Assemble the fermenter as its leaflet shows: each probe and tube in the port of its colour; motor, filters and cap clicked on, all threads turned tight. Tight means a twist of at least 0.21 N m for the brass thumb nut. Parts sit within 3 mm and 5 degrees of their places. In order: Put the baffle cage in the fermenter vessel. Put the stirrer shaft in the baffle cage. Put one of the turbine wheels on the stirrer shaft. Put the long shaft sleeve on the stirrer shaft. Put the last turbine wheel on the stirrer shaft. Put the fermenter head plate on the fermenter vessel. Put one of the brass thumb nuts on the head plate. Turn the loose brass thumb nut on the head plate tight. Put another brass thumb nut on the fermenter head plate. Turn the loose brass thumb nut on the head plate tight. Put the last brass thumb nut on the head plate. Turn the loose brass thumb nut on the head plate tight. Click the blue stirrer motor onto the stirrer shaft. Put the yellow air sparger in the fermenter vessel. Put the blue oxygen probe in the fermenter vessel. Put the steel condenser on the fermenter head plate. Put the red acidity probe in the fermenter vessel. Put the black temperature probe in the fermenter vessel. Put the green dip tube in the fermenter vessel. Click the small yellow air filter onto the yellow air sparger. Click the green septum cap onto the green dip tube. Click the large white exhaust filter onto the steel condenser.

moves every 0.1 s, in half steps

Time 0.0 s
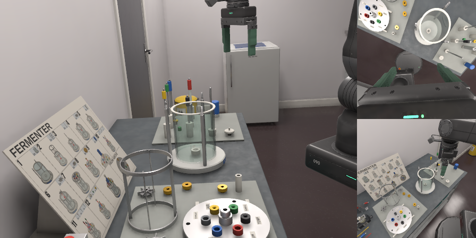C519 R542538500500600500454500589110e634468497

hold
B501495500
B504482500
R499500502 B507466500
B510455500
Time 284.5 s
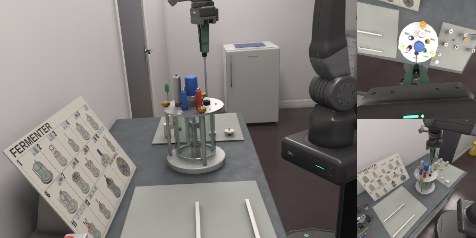C519 R517536507500600500477500597014e609469513

hold
hold
R502506501
R502514501
R502518501
R502520501
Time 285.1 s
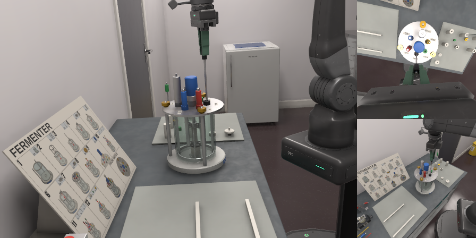C519 R517538508500600500477500597014e609469513

R502530501
R500542500
R501560498
R503576499
R502586501
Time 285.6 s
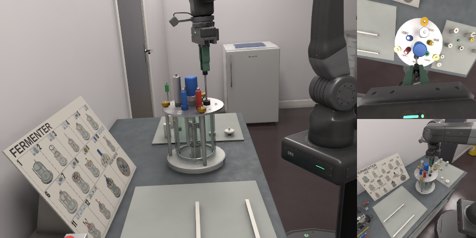C519 R517552507500600500477500597014e606470512

R502584501
R502568501
R503552499
R503536499
R502524501
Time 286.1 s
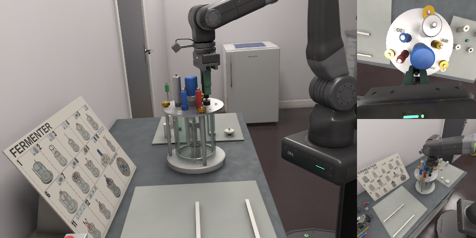C519 R517569508500600500477500597014e600471511

R502512501
hold
hold
R503500499500500500511
hold
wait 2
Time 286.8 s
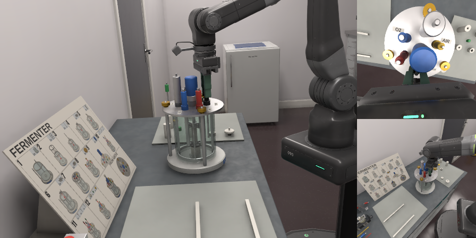C519 R517571508500600500477500597014e600471511

hold
hold
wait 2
R500482500
R500462500
R501438503
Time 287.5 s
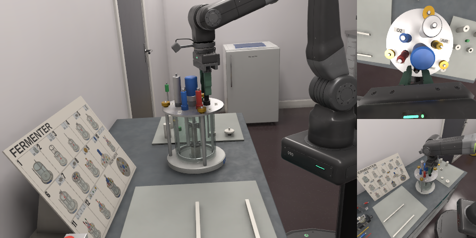C519 R517567507500600500477500597025e601470511

R501424509500498500511
R498434532500494500500
R493458557500492500500
R480482580500492500500
R471496592500492500500
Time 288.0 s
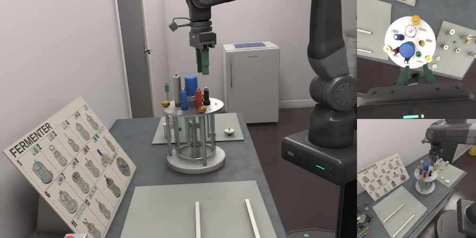C519 R515554519500600500472500596036e604470514

R465504596
R459506594
R457510593
R456514590
R456516590
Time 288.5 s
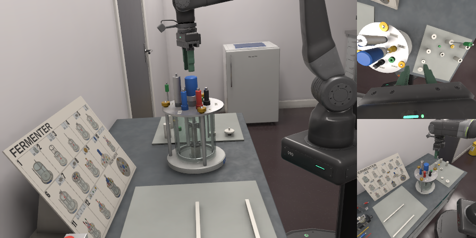C519 R504556544500600499470501595036e590473520

R454518590
R454516590502502501500
R454516590
R457516588
R458516587
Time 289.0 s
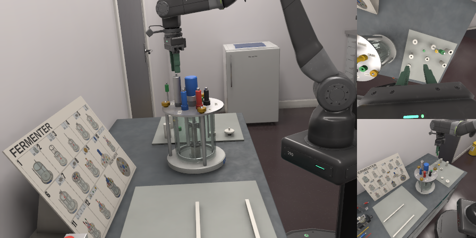C519 R491561569501600500471500596036e573481530

R461514579
R464512570500502500500
R472510556
R479508543
R487504527
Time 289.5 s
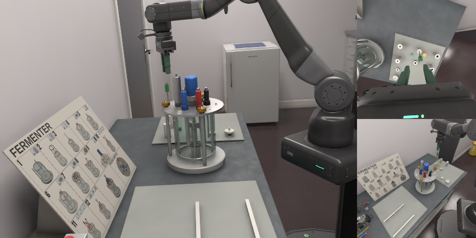C519 R482565587501600499472501596036e560491540

R493502517
hold
R502498501
hold
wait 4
R505498498
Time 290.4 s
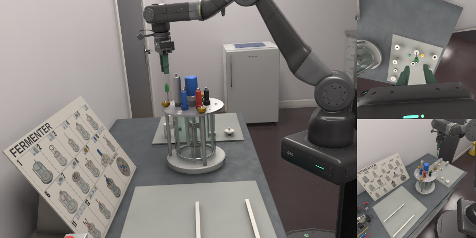C519 R481565589501600500472500596036e559493541

hold
hold
hold
R503514499
R503530499
R503552499
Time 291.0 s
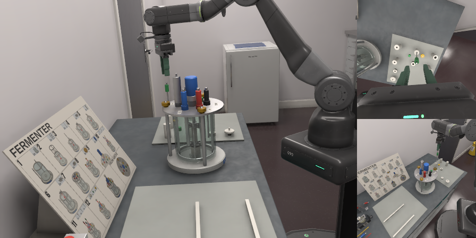C519 R481568589501600500472500596036e559493541

R503562499501502503500
R503556499
R503538499500500500500
R503522499
R503512499
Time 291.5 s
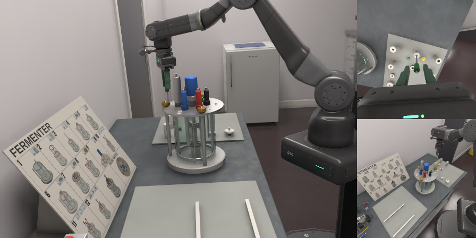C519 R481581589500600500472500596036e556495542

R503504499
hold
R503498499500500500464
hold
hold
hold
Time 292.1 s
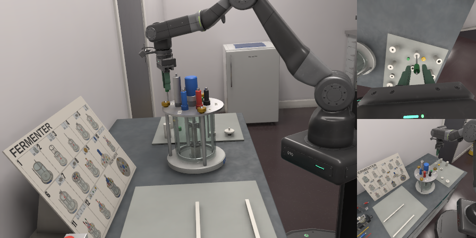C519 R481582589500600500472500596019e556495542

hold
hold
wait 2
R503482499
R503462499
R503432499
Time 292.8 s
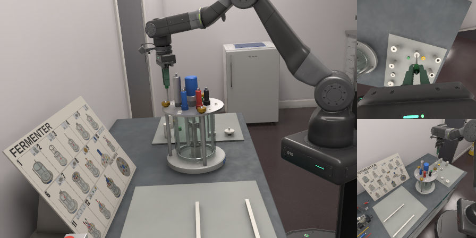C519 R481577589500600500472500596014e557494542

R503412499
R503398497
R505398491
R516408470500496500500
R526422444500490500500
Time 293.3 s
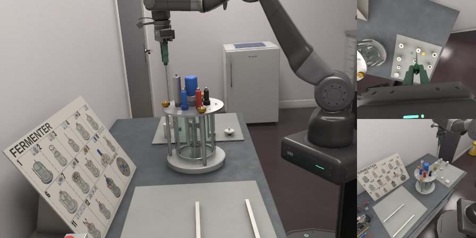C519 R483551585500600500470500595014e562490539

R535436426500488500500
R538446418500488500500
R541450417500488500500
R539450416500488500500
R540454415498486499500
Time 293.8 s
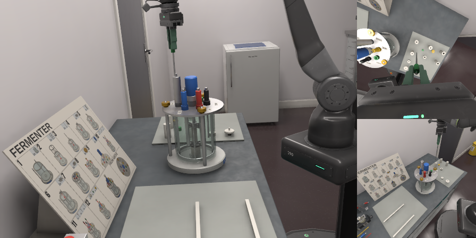C519 R492537563500600501459500591014e576479528

R541460411498486499500
R541462411500488500500
R542460409500488500500
R544462410498486499500
R543466412498486499500
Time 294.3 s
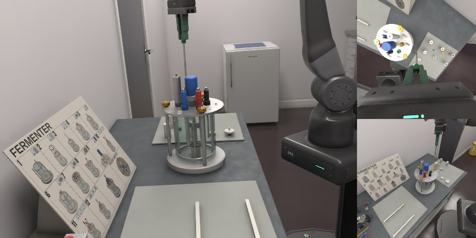C519 R503527539500600500448500586014e592473519

R540468413500486500500
R537470416500488500500
R533478425498490499500
R528488440498490499500
R519508462
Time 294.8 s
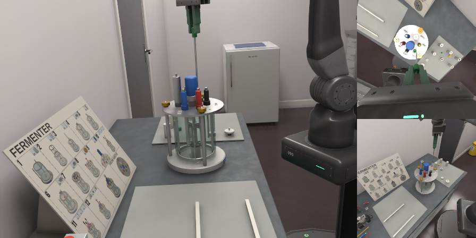C519 R511522519500600500440500580014e603470514

R512524481500496500500
R505526493
R503518499
R502510501
hold
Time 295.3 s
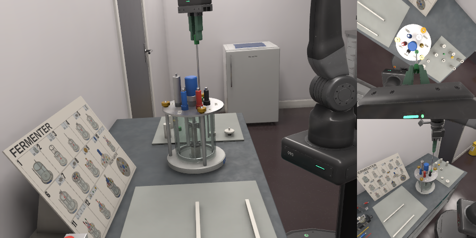C519 R512527518500600500439500579014e604470514

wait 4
R500498500
hold
hold
hold
R502508501
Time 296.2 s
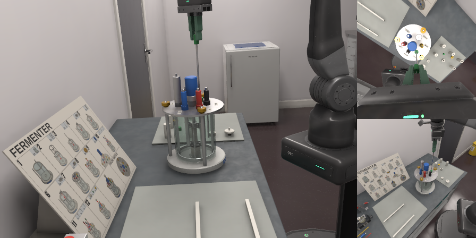C519 R512527518500600500439500579014e604470514

R502514501
R502518501
R503518499
R503528499
R502540501
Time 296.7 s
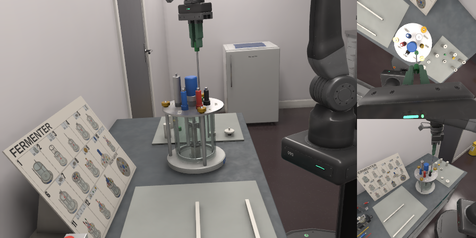C519 R512534518500600500439500579014e604470514

R500560500
R501576498
R503584499
R503584499
R502584501
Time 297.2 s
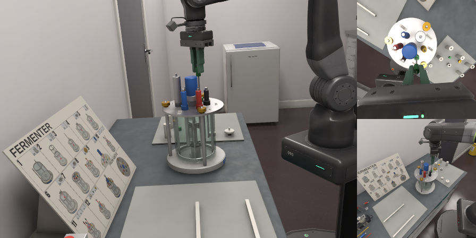C519 R512555518500600500439500579014e601470514

R502580501
R502568501
R503552499
R503536499
R503524499
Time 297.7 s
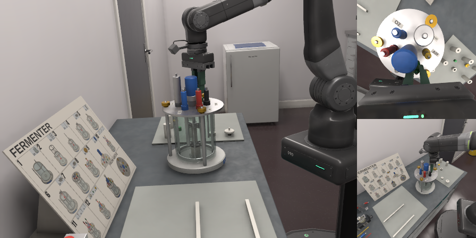C519 R512571518500600500439500579014e595472513

hold
hold
R502500501
hold
R502500501498500499511
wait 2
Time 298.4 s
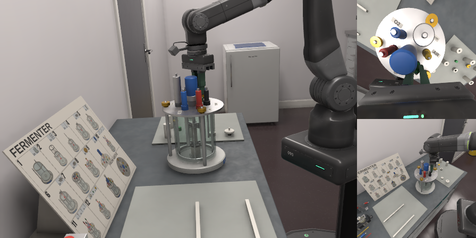C519 R512571518501600499439501579014e595472513

hold
hold
hold
hold
hold
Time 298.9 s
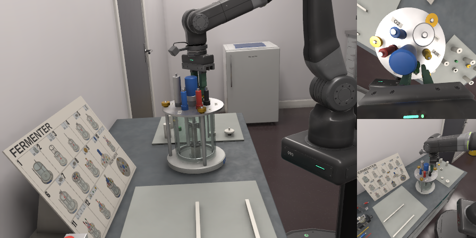C519 R512572518501600499439501579025e594472513

R501482498
R501462498
R502442501
R500434504502500501519
R496450522
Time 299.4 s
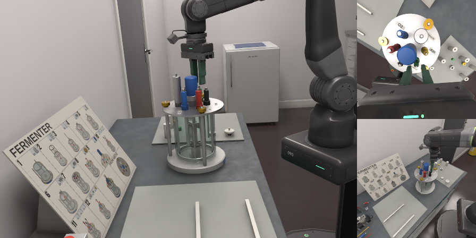C519 R512561518500600500439500579025e599471513

R489476541500502500500
R481510566
R475534580500502500500
R472546588
R474548589
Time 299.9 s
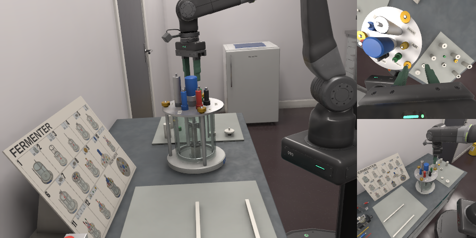C519 R506564536501600499440501580044e591473517

R475552587502502501500
R476554583
R477556581500502500500
R475556580
R475556580501502503500
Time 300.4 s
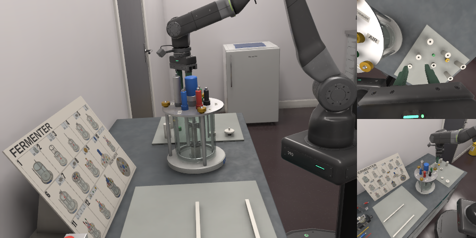C519 R499579559501600499441501581044e575480527

R477556581
R479556582502502501500
R477556581
R475558580502502501500
R476556579
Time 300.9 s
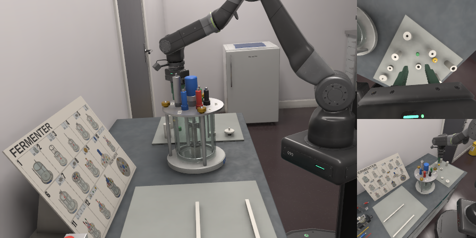C519 R492595581501600500442501582044e561491539

R481550572500502500500
R484544564
R486536553501502503500
R489528539
R494518526
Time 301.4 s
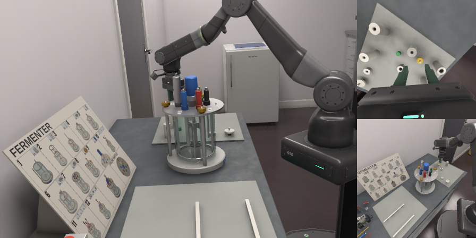C519 R488606597500600500444501583044e552501550

R496510516
hold
hold
hold
hold
R502512501
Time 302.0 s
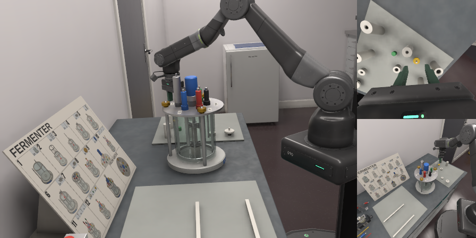C519 R487608600500600500443500583044e551503551

R502530501
R503550499
R503560499
R501552498
R503538499
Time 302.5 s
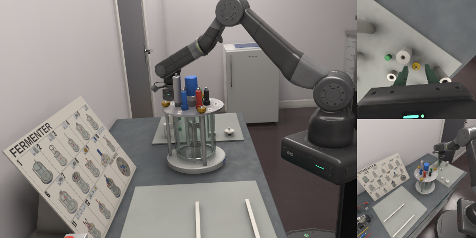C519 R487620600500600500444500583044e547509553

R503522499
R503512499
R503504499
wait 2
R503498499500500500460
R503498499500500500460
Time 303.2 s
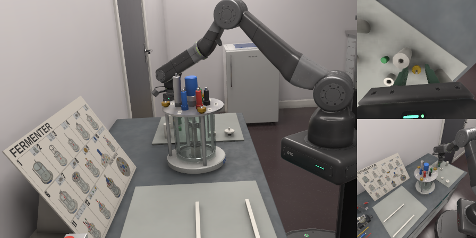C519 R487624600500600500444500583044e545510554

R502498501500500500460
hold
R503498499500500500471
hold
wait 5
R501480498
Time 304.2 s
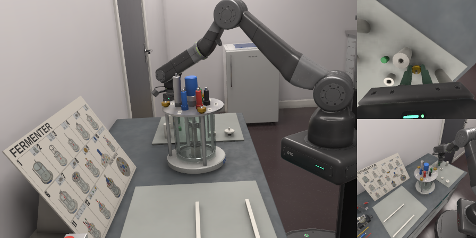C519 R487624600500600500443500583022e545510554

R503460497
R511434489500492500500
R521416478500484500500
R529412458500474500500
R532422440500468500500
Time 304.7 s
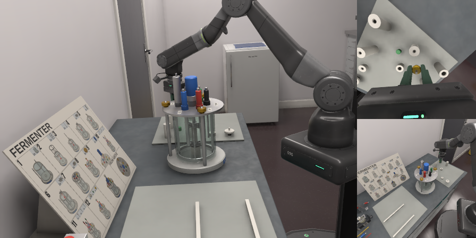C519 R490607595500600500435500576022e554499548

R526428427500466500500
R519432419500468500500
R514434415500470500500
R512438414499470497500
R513440413498468499500
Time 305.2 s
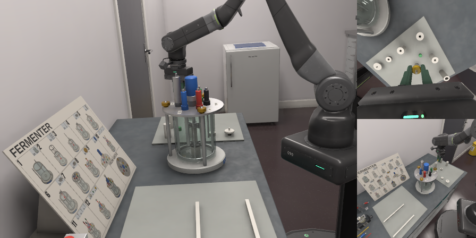C519 R495589574500600500415500553022e566486534

R513442411498468499500
R514440409500468500500
R512442408500468500500
R512444408500468500500
R511446410498470499500
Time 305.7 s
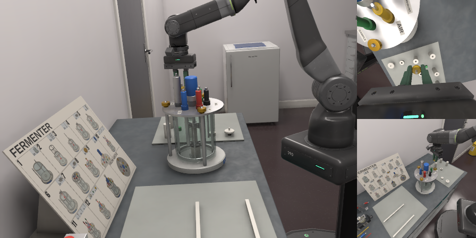C519 R497574549500600501403500525022e578478522

R512446408498470499500
R512448408500468500500
R512452414500470500500
R510458425498474499500
R509470439498478499500
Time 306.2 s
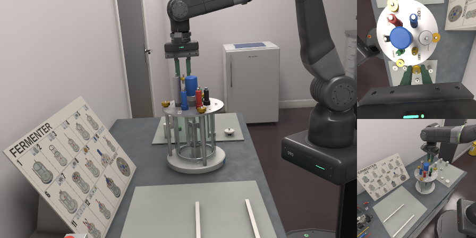C519 R500561526500600500400500498022e587474514

R506484451500482500500
R505496470499490502500
R503506486
R503506497498498499500
hold
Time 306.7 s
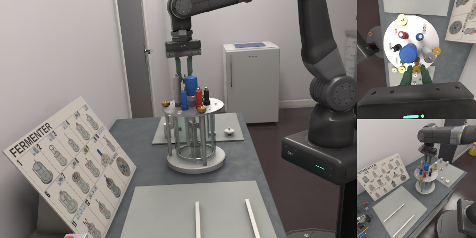C519 R501560519500600500401500488022e589474513

R502500501500500500500
hold
R503498499
hold
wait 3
R502506501
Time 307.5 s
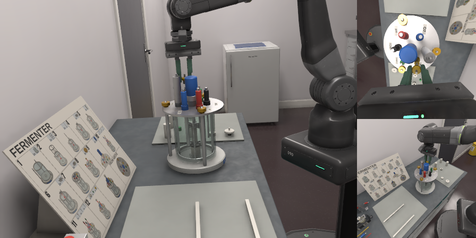C519 R501560519500600500401500488022e589474513

R501514498
R501516498
R501516498
R503516499
R503514499
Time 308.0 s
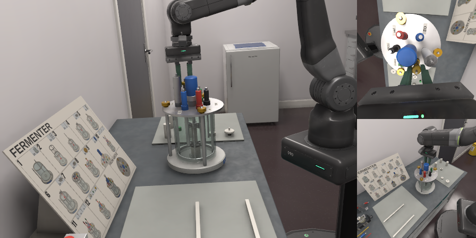C519 R500564518500600500401500488022e587474512

R502508501
hold
hold
R503510499
R503516499
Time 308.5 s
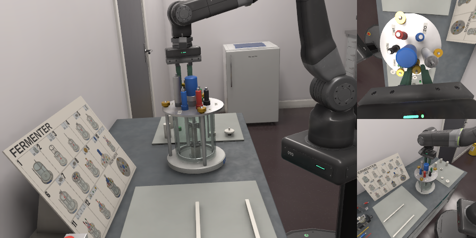C519 R500565518500600500401500488022e587474512

R503524499
R503532499
R503538499
R503542499
R503544499
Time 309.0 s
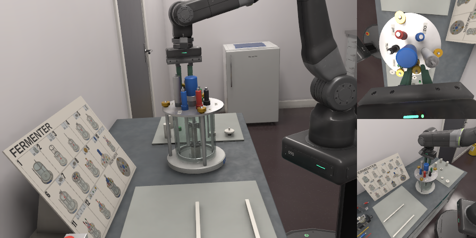C519 R500565519498600500401498488022e587474512

hold
hold
R503532499
R503520499
R503508499
R503498499
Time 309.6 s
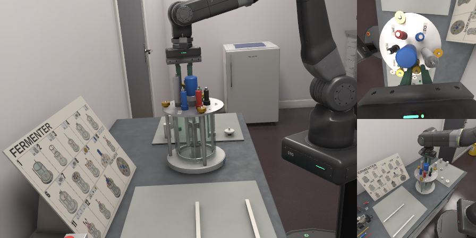C519 R500565519499600500401499488022e587474512

R503490499
R504484500
R504488500
hold
R503498499
hold
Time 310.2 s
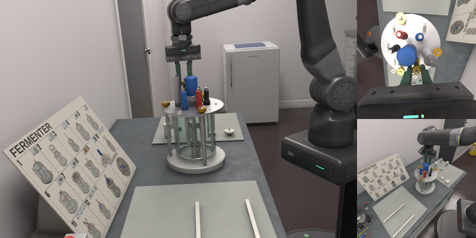C519 R500563518500600500401500488022e588474512

hold
hold
R504502500
R504508500
R503510499
R503510499
